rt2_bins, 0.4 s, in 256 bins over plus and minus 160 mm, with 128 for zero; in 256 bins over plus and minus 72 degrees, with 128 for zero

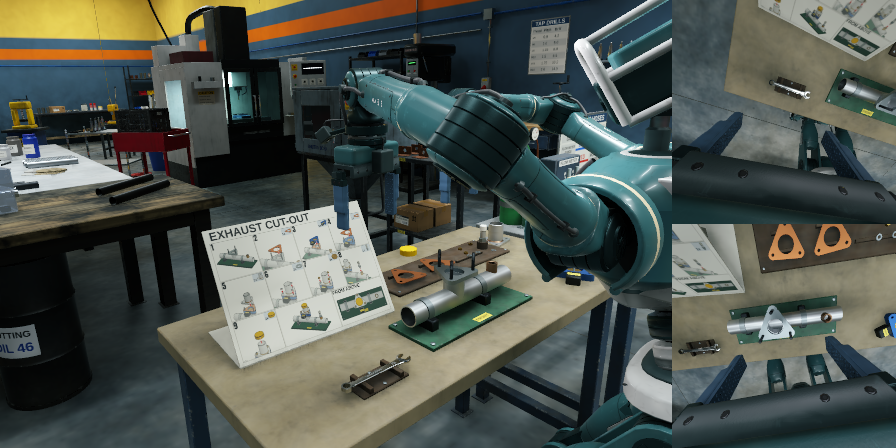R 416 -18 293, 0 0 -100, 0 -100 0, 110. L 351 370 336, 0 0 -100, 0 -100 0, 110. Base. Camera -189 951 554, 70 -65 -28, -69 -72 -4

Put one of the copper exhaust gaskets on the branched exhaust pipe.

0 128 128 128 128 128 128 0 128 128 128 128 128 128 0 147 107 142
